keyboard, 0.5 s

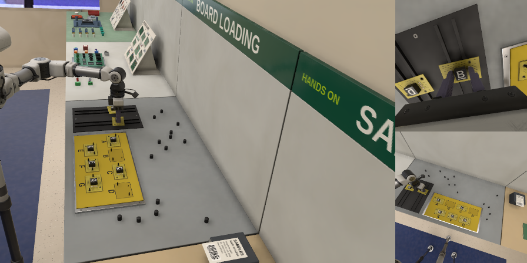R -319 850 1616, 0 100 0, 23 0 -97, 35. Base. Camera 1729, 4 48 88, 100 -9 0

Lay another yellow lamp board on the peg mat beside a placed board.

> r9 x35
